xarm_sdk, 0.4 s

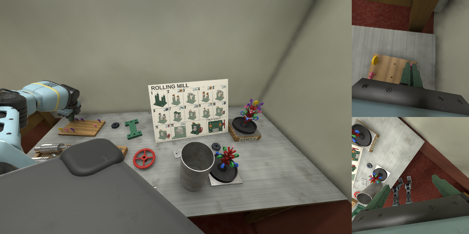R 535 -257 384, 0 0 -100, 0 -100 0, 110. L 227 889 37, -25 39 -89, 85 53 0, 3. Base. Head 36 41. Camera 172 50 522, 61 44 -66, 59 -81 0
right.set_servo_cartesian([535.2, -257.3, 384.2, -180.0, -0.1, 0.1])
right.set_gripper_position(850)
left.set_servo_cartesian([226.8, 888.6, 37.0, 179.9, -27.6, 122.3])
left.set_gripper_position(26)
base.move(0.0, 0.0, 0.0)
head.move(36.1, 41.1)

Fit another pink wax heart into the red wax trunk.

left.set_servo_cartesian([226.9, 888.6, 48.0, 179.8, -27.5, 122.4])
left.set_gripper_position(0)
base.move(-0.1, 0.0, 0.0)
